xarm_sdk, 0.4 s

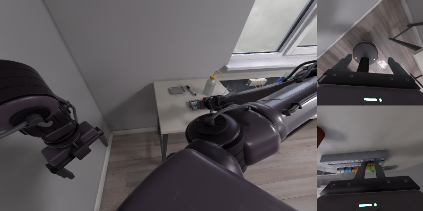R 200 -719 901, 47 -52 -71, 74 67 0, 27. L 369 -63 1086, 0 0 -100, 0 -100 0, 110. Base. Camera 101 -71 1466, 41 -58 -70, -82 -58 0
right.set_servo_cartesian([200.1, -719.2, 901.1, -179.7, 44.5, 132.2])
right.set_gripper_position(209)
left.set_servo_cartesian([369.4, -63.5, 1086.3, -179.9, 0.0, 0.2])
left.set_gripper_position(850)
base.move(0.0, 0.0, 0.0)

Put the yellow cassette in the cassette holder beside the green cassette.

right.set_servo_cartesian([199.9, -719.2, 900.7, -179.7, 44.3, 132.1])
right.set_gripper_position(344)
left.set_servo_cartesian([369.2, -63.4, 1086.4, -179.9, 0.0, 0.2])
base.move(0.1, 0.0, 0.0)
